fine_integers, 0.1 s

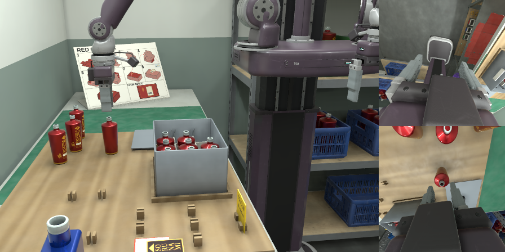R 56 -639 987, 0 0 -100, -100 0 0, 42. L 350 12 1072, 0 0 -100, 0 -100 0, 94. Base. Camera 1105 -514 1277, -94 11 -33, 12 99 0
5552,-63857,98714,-22152,22233,-11,4154,35017,1244,107186,-31394,-4,-14,9400,0,0,0

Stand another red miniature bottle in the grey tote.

5624,-63863,98605,-22154,22237,-12,4154,35025,1270,107183,-31394,-4,1,9400,-18,0,0
